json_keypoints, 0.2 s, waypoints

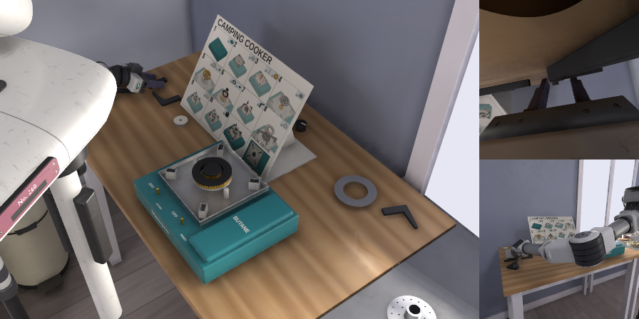R 895 154 15, 75 -43 -50, 50 87 0, 40. Base. Camera -363 -657 1089, 66 28 -70, 38 -93 -1
{"arm": {"points": [805.3, 205.6, 75.1, 880.1, 127.8, 14.7, 910.2, 180.1, 14.7]}, "base": [0.0, 0.0, 0.000]}

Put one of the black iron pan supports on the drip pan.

{"arm": {"points": [805.7, 207.1, 72.6, 889.8, 145.4, 12.4, 900.1, 163.0, 12.3]}, "base": [0.5, 0.1, 0.000]}
